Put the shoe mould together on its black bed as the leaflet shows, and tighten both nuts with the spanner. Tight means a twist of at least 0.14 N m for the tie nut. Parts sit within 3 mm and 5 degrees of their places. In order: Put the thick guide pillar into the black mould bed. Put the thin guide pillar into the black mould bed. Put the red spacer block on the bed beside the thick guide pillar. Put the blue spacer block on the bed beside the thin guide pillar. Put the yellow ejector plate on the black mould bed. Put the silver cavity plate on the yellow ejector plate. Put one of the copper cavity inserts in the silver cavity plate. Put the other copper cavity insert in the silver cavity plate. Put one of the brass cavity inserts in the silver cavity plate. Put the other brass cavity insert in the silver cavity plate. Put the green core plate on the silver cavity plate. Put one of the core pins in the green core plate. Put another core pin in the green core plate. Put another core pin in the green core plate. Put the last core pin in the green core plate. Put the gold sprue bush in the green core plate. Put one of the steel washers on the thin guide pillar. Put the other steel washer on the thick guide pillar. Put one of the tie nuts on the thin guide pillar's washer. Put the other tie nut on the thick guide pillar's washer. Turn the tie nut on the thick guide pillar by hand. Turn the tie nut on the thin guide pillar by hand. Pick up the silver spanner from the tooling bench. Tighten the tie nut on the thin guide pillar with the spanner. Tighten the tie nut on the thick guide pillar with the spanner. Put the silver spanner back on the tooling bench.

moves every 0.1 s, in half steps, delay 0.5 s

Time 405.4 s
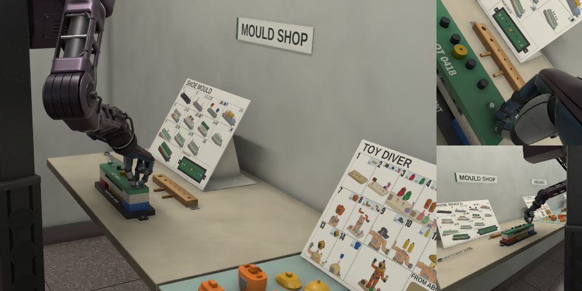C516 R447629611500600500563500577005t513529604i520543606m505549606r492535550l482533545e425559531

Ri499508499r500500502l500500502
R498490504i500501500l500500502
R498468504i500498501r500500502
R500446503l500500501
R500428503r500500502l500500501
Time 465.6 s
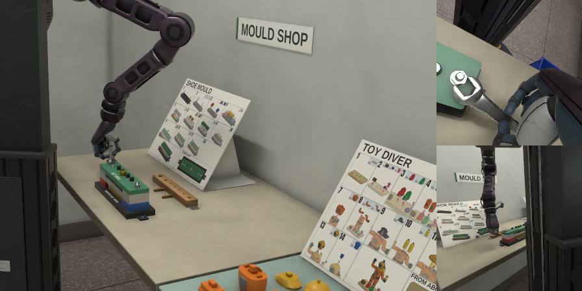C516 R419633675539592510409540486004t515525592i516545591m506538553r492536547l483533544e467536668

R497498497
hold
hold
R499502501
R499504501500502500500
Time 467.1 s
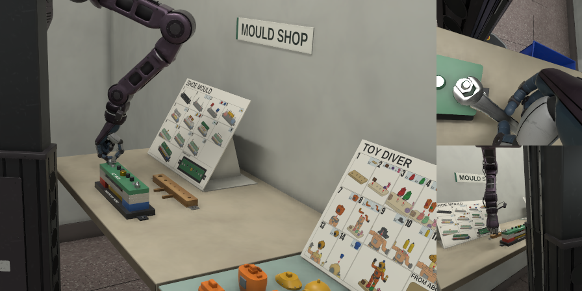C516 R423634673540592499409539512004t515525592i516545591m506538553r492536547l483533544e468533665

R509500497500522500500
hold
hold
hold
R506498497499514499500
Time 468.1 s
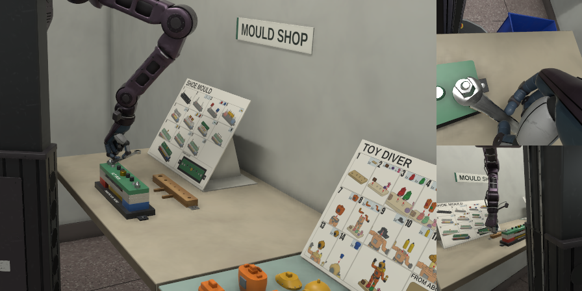C516 R429634671536592484419539544004t515525592i516545591m506538553r492536547l483533544e469529662

R509500492500524500500
hold
hold
hold
R504498496500514497500
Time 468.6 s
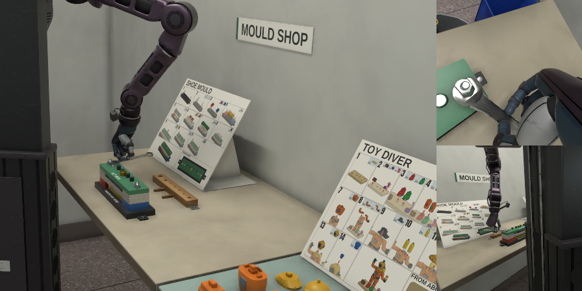C516 R433634668529592473439539568004t515525592i516545591m506538553r492536547l483533544e469527658

R509498489500528497500
R512500486501534499500e500492489
R512500483500536500500e500496497
R509500483500536500500e500496497
R508500485500534500500e500498500
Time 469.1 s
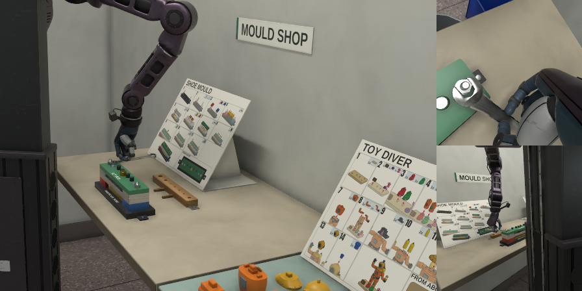C516 R434634668527592471444540573004t515525592i516545591m506538553r492536547l483533544e469527657

R505500487500522500500e500498500
R502500493e500500500
hold
Ri500497499l500499501
hold
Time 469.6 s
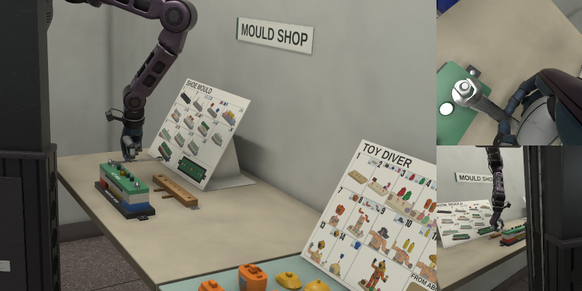C516 R436634664517592464470539587004t514525591i516546591m506538553r492536547l483533544e469526656

R497500500499496499500
R496500504499488499500
R497500506500484500500t501502499i501495498e504500516
Rt500499501
R500498503
R503498503
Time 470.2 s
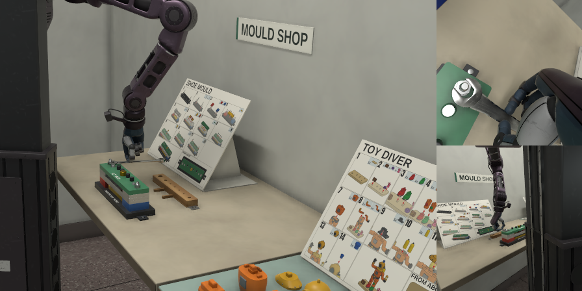C516 R436634663515592464473539588004t515526591i516547592m506538553r492536547l483532545e469526656

R507498502
R513498502
R516498502
R516498502
R513490502
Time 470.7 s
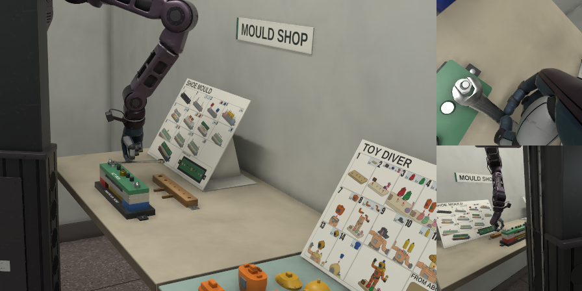C516 R436634664518592465467539586000t515530589i517545592m506538553r492536547l482532545e469525658

R511478503
R507474502e509476530
hold
R500494500
Ri500497499
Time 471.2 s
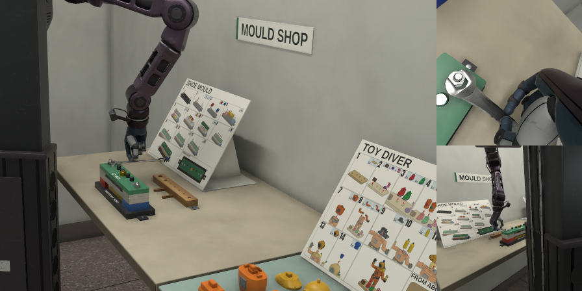C516 R439633665518592465467539586000t515529590i517546592m506538553r492536547l482532545e470523660

hold
R500496500
R497478503500498500500
R494458511500490500500
R483454535500470500500i500498498
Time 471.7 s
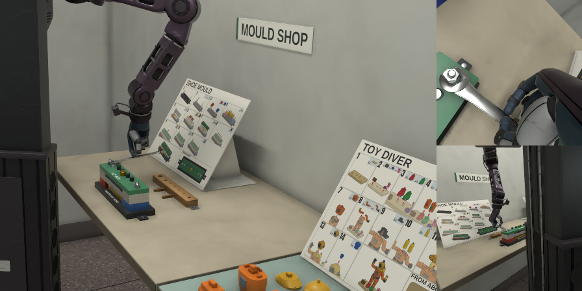C516 R441630665518592465467539586000t515529590i517546593m506538553r492536547l482532545e471520664

R471462557500452503500
R470484561500450503500
R474502554501456501500
R477512546501460501500
R479514545501462501500
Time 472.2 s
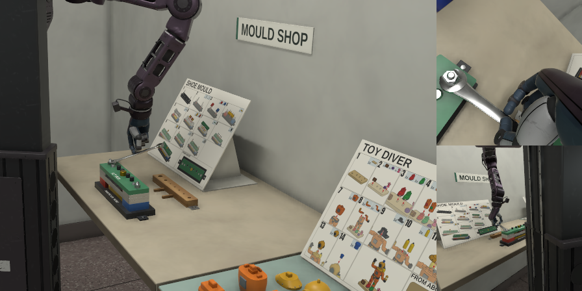C516 R440624666520592466462539584000t515529590i517544592m506538553r492536547l482532545e473515670

R477518546501462501500
R477520546500462503500
R479520545500462503500
R479520545501462501500
R477520543500462500500
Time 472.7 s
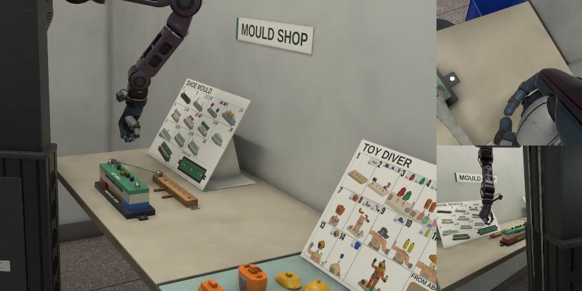C516 R435622680530592476432538562000t515529590i516545592m506538553r492536547l482532545e473517670

R479520542499462501500
R480522543499460501500
R479524547500458503500
R471530563500446503500
R465538577499434501500
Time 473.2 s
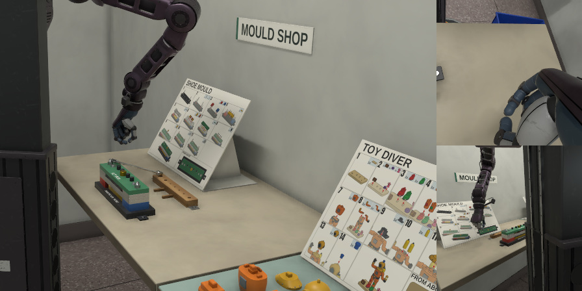C516 R430628692535593488415537537000t515529590i516545592m506538553r492536547l482532545e470528670

R462542585497426503500
R462544585497426503500
R470548567499442501500
R479550545500460500500
R489532521500480500500
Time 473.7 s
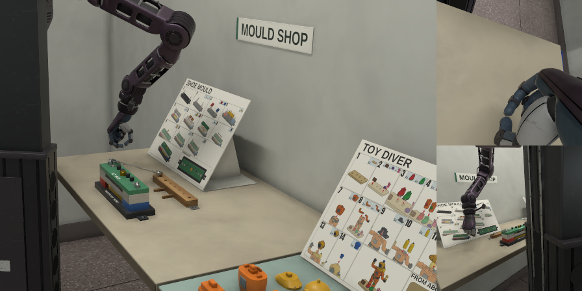C516 R424635706535594502406535499000t515529590i516545592m506538553r492536547l482532545e464542678

R496510507
hold
R499500499
hold
hold
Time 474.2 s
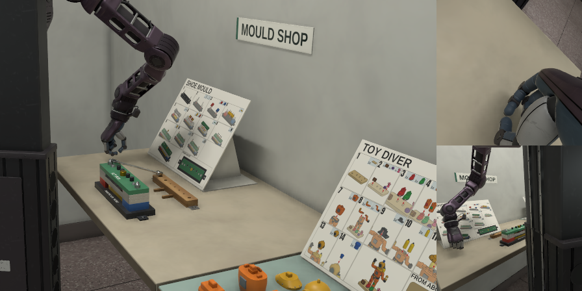C516 R416647724529594516418533453000t515529590i516545592m506538553r492536547l482532545e453556691

R499486499t499497501i498508500m500499507r500498506l500501504
R500474500t499494501i498511500
R499464501
R497464500m500500504l500501502
R497476500r500500502l500500501
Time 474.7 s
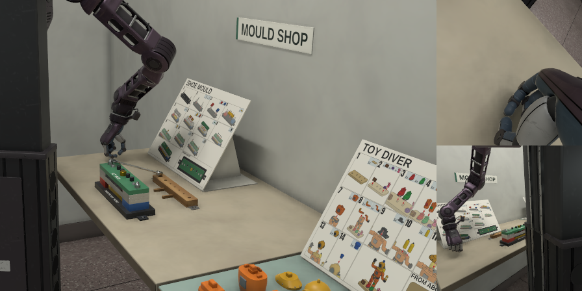C516 R416648724529594516419533452000t515529590i516545592m506538553r492536547l482532545e452556691

Rl500500501
R499498501
Rr500500501
hold
B500500497
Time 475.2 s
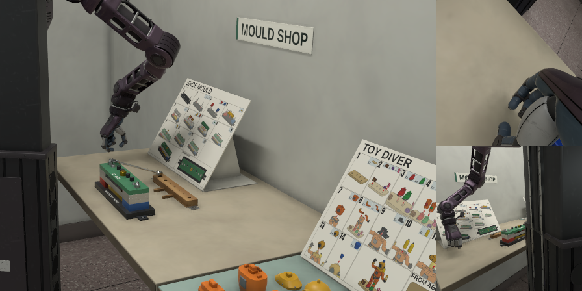C516 R416640724529594517419533452011t514523591i515556592m506537561r492534554l482533550e456552690

B502498487
B504496473
B506493459
B507491447
B508490438
R499500499 B509489432
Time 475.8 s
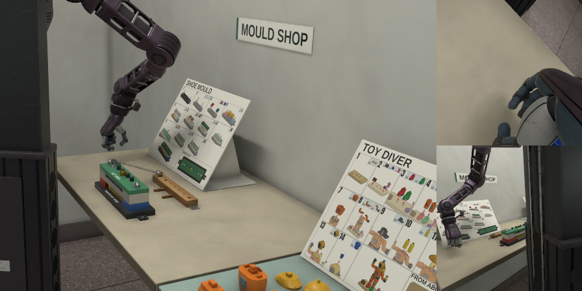C516 R417640723529594516418533453011t514523591i514556592m506537562r492534555l482533550e457552689

B510489428
B510488427
B509489430
B508490436
B507491444
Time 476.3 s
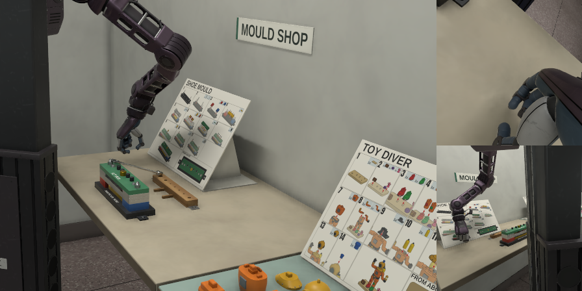C516 R435640713532594510410533471011t514523591i514556592m506537562r492534555l482533550e466552671

B506492454
B505495467
B503497481
hold
hold
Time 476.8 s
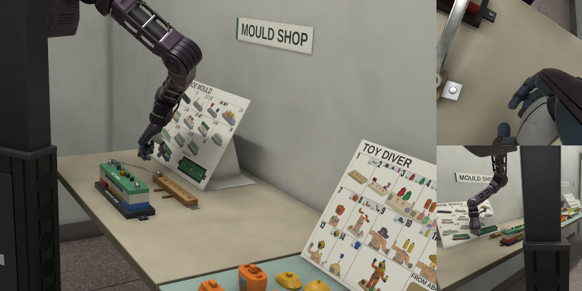C516 R453640695533594501406533495011t514523591i514556592m506537562r492534555l482533550e473552647

hold
hold
hold
R490492490496514504500t500499500i500501500
R481484480490532510500
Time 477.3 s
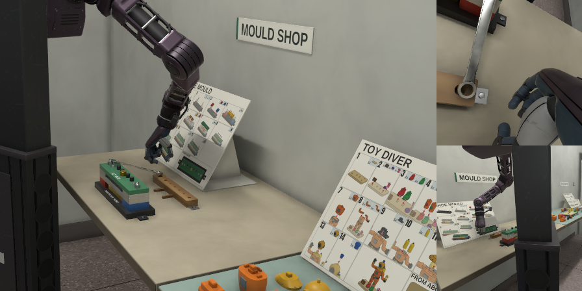C516 R457640690533594499406533501011t514523591i514556592m506537562r492534555l482533550e473552641

R471476467485550514500
R465472456482562519500
R461468449484572526500
R459466445486576529500
R459466439489578532500
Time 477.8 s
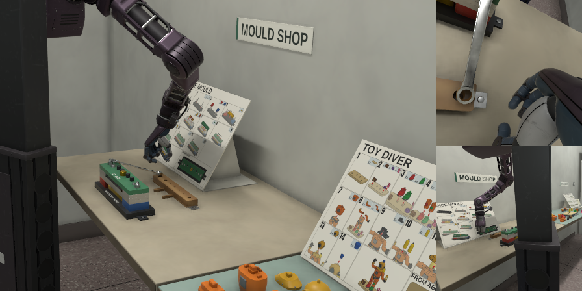C516 R455639688530595493405530510012t514522591i514557592m506537562r492534555l482533550e473551639

R461470444493574531500
R469492455496562525500
R477512467499544520500
R488514484501522510500
R495506494500508503500
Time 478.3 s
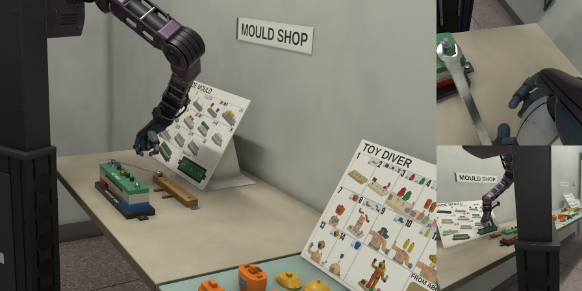C516 R444630673494596472424514563012t514522591i514557592m506537562r492534555l482533550e475541625

hold
R499500501
hold
R498508504499498499500
R497520506496496496500
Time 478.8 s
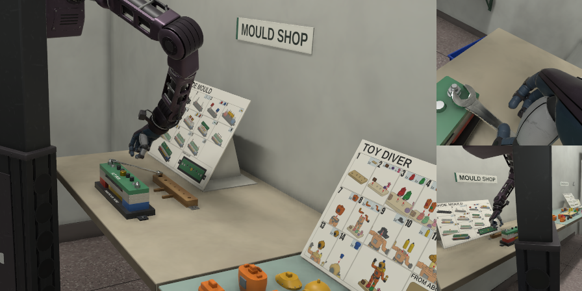C516 R438631666472593477448506585012t514522591i514557592m506537562r492534555l482533550e473537619

R497528506496496496500
R498530504
R499524501
R499518501
R499510501
R499506501
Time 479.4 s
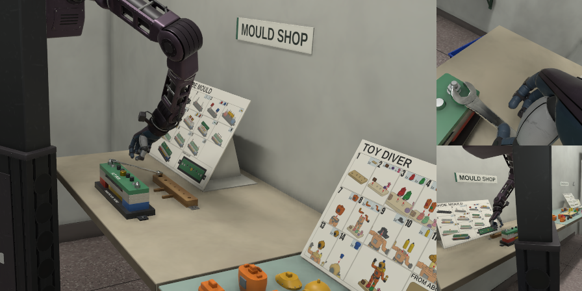C516 R438633666474593474447508584012t514522591i514557592m506537562r492534555l482533550e472540620

hold
hold
hold
Rt500505500i500495500
hold
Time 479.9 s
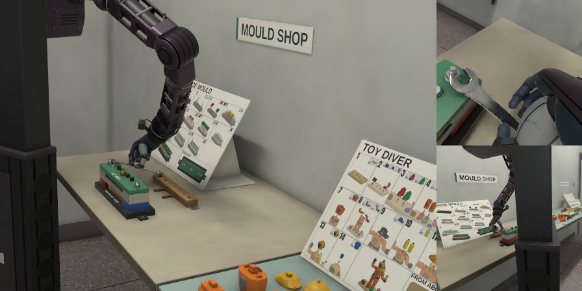C516 R438639666474593474447509584012t514522591i514557592m506537562r492534555l482533550e470544621

Ri500495500
Ri501495500
Ri501495500
Rt500498500
Rt500500498i500498498
Rt501504497i501497497m500500497r500500498l500500498
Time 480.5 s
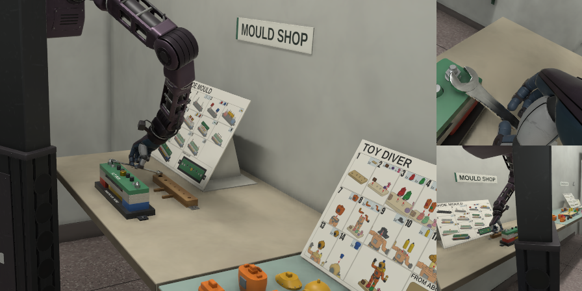C516 R438639666474593474447509584006t514526591i515552592m506537562r492534555l482533550e470544621

R499498501l501500498
R499496501t501505499i501496499r500500497
R499492501m500500497l501500498
R499488501t501505499i500496499r500500498
R497486503t501506498i500495499m500500497r500500498l500500498
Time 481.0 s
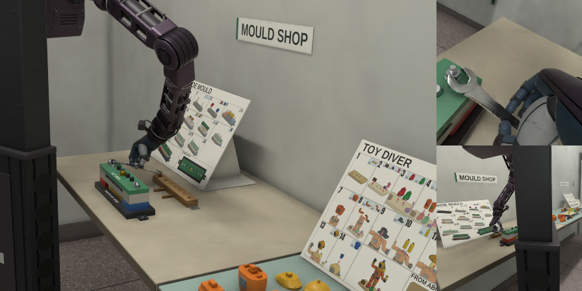C516 R438639666474593474447509584004t514526590i515548591m506537561r492534555l482533550e470544621

R497486503i500495498m500500497r500500498l500500498
R499488501r500500498
Rm500500498r500500498l500500498
hold
hold
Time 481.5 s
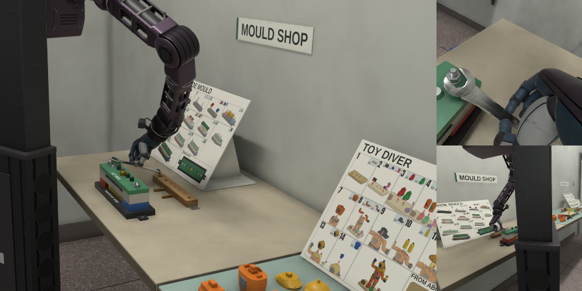C516 R438637666474593474447509584003t515527591i516547591m506537557r492533551l483533547e471542620

Ri501496499m500501499r500501499l500501499
hold
Rl501500501
hold
hold
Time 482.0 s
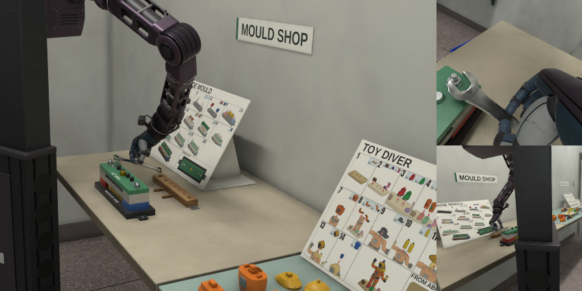C516 R438635666474593474447509584003t515526591i516547591m506537554r492533549l482533544e472541620

Ri500496498
Rl501499501
hold
hold
hold
hold
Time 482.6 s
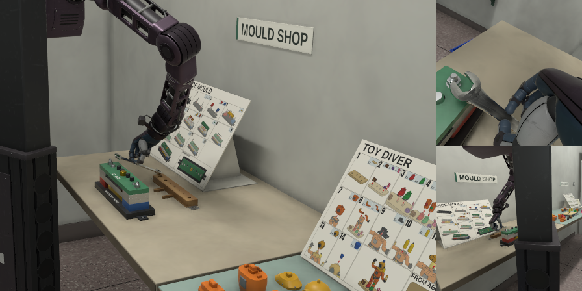C516 R438635666474593474447509584003t515526591i516547592m506538553r492534548l483533545e472541620

hold
R494478511499492499500
R488462525499482496500
R474468554502460490500
R464490578502440484500
R459510596505426479500
R457520601508420479500
R454526600510418482500
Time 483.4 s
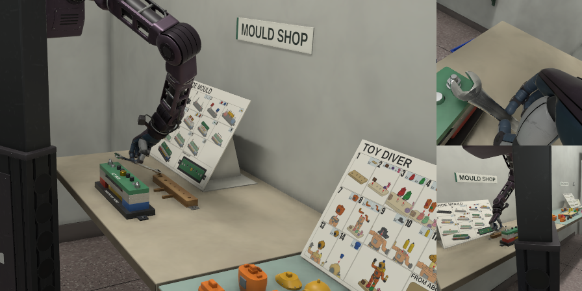C516 R438632668476593473444509582003t515526591i515547592m506538553r492534548l483532545e473539621

R455526598513420482500
R456526596516420485500
R456526596517420486500
R456528596519420491500e465514623
R459530591520424492500e467502616
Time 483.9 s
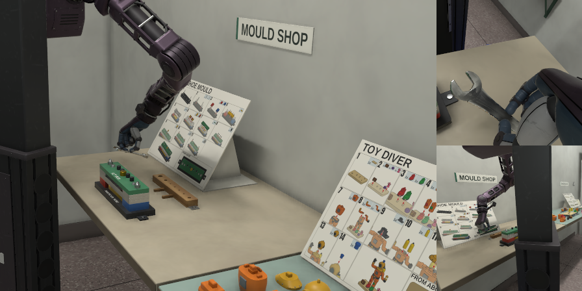C516 R430633689508596472409518538003t515526591i515547592m506538553r492534548l483532545e469559644

R471538571517440495500
R479544547513458499500
R488530522506478500500
R494510508503492500500
R497500500
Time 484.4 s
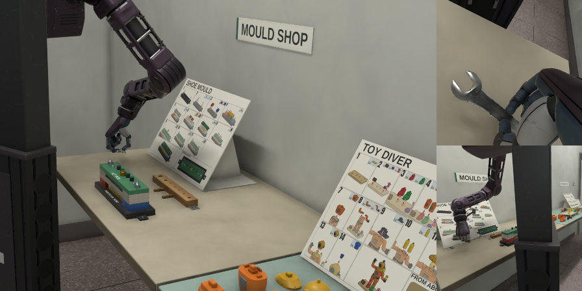C516 R419641715529596502408529473003t515526591i515547592m506538553r492534548l483532545e459567675

hold
hold
hold
hold
hold
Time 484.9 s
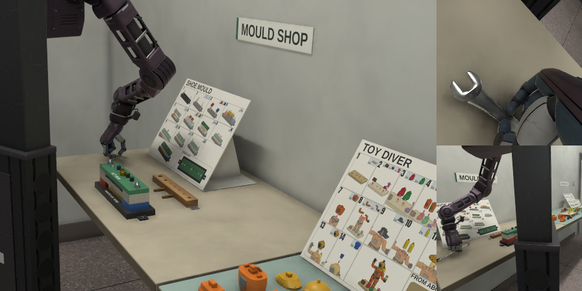C516 R416648725528594517419533451003t515526591i515547592m506538553r492534548l483532545e453568683

hold
R500510492517500506500
R502518487531500509500
R502516490524500508500
R500512497505498506500
R498510507474490511500
R497508514453484517500
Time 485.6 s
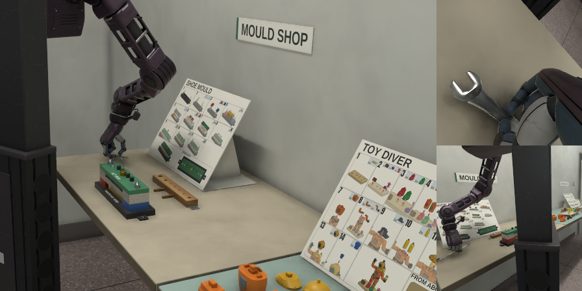C516 R416648724527594520418533453003t515526591i515547592m506538553r492534548l483532545e454568680

R498504513461488514500i500498500
hold
Rt500504499
Ri501497498
Rt500504498
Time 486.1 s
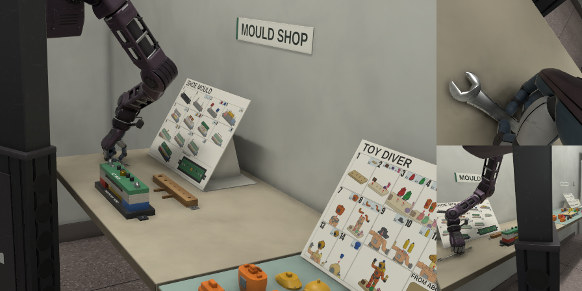C516 R416652723516598515418522447003t515526591i516546591m506538553r492534548l483532545e452568683

R499502501t500502499i500498499
Rt501500500i499500500
Rt500498500i499502500
Rt500495500i499504500
Rt499490500i498513500m500499502r500500502l500500501
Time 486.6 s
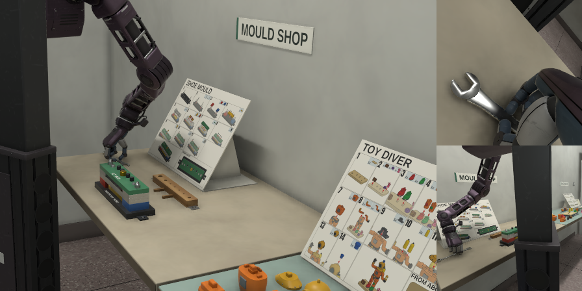C516 R416652724513599509419516444004t515526591i516547592m506538553r492534548l483532545e450568686

Rt499489500i498519500m500500505r500500503
Rt499494500i498519500m500500505l499501503
Rt499499500i498515500m500500505l500500503
R497502500m499499504r499500502
Ri499506501m499499504
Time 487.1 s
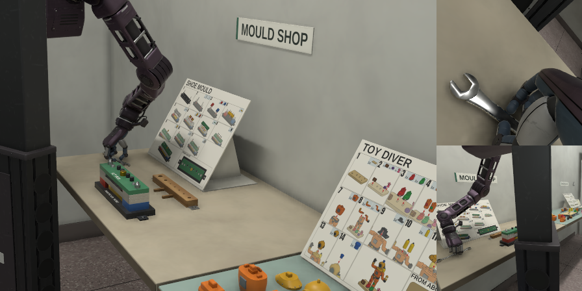C516 R416652724513599509419516444010t515521591i515551591m506538553r492534549l483532546e450568686

Ri499504502l500500501
Ri499503503m500500501r500500502
Ri499502503
Ri499501503r500500502
Ri499501503
